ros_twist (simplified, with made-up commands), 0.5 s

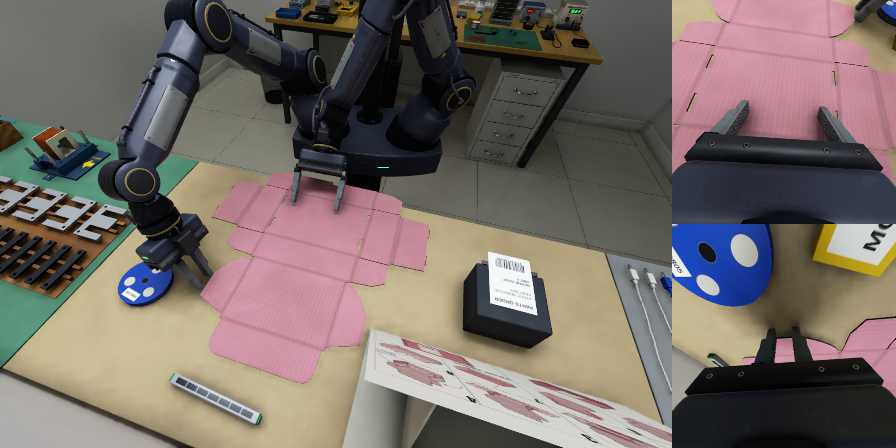R 638 -297 17, 20 31 -93, -95 28 -12, 22. L 391 -108 18, 76 -8 -64, -10 -100 0, 100. Base. Camera 906 7 554, -64 -8 -76, -14 99 2

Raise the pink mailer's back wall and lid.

right_twist: {linear: {x: 0.007, y: 0.017, z: 0.001}, angular: {x: 0.60, y: 0.07, z: 0.22}}
right_gripper: {position: 0.022}
left_twist: {linear: {x: 0.001, y: 0.000, z: 0.000}, angular: {x: 0.00, y: 0.00, z: 0.00}}
left_gripper: {position: 0.100}
cmd_vel: {linear: {x: 0.000, y: 0.000}, angular: {z: 0.000}}
